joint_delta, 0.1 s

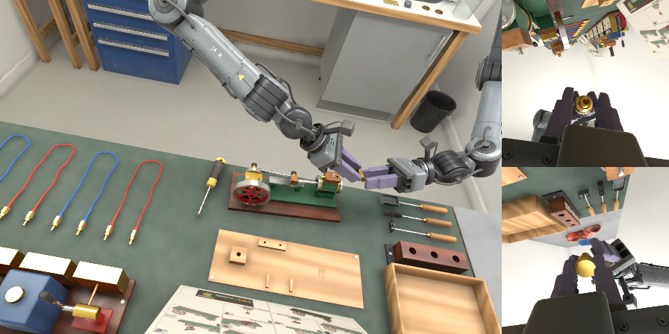R joints 27 45 -65 108 -31 -2 -144, 374 -1 216, 13 85 -51, -99 16 0, 24. L joints -3 28 -23 93 -52 16 160, 376 39 198, 22 -96 -18, 89 13 44, 30. Torso joints 752. Base. Camera 836 -283 768, -61 5 -79, -9 99 13

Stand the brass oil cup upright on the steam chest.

R500500500500500500500476 L499503502501499502501500 B500500500
